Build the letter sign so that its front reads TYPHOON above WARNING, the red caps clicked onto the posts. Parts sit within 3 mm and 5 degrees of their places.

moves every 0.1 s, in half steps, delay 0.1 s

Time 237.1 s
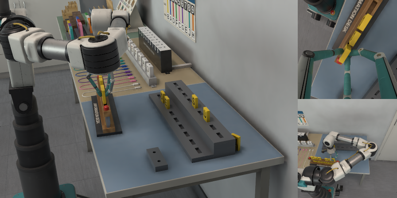C524 R450664627494600499598506517006t500484699i506503698m495503698e461594540

hold
Ri498491498m505489497
R498500500
Rt500513496i489494495m511493495
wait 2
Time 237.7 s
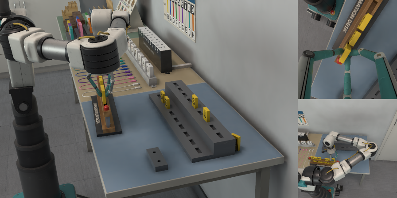C524 R450664627494600500598506517006t500484699i506504698m495504698e461594540

hold
R498500502i490491495m511491494
R500502502502500498500
R502504502504500499500
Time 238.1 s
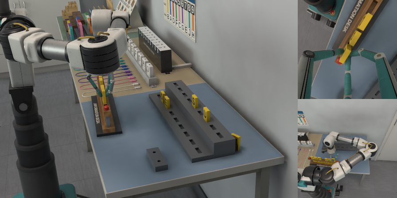C524 R450664627494600500598506517006t500484699i505504698m496504698e461594540

R502508502
R500510502
R497510504
R497510504m510491495
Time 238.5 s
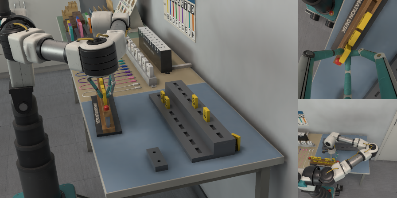C524 R451666627495600501598505517006t500484699i505504698m496504698e460595538

R496510501
R498512502
R498512502
R498512502
